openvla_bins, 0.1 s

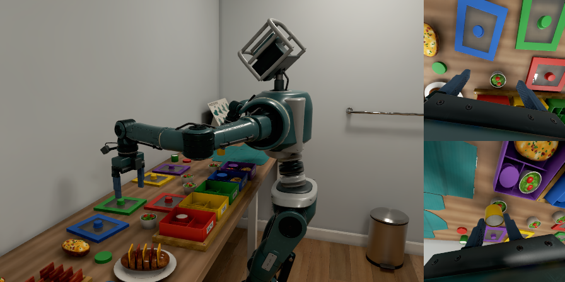R 54 25 1779, -33 93 17, 15 23 -96, 40. L -278 164 1180, 0 97 22, 48 -20 86, 102. Base. Camera 553, -1 -97 -23

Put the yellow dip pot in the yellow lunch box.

120 133 106 128 119 126 91 128 128 128 128 128 128 236 128 128 128
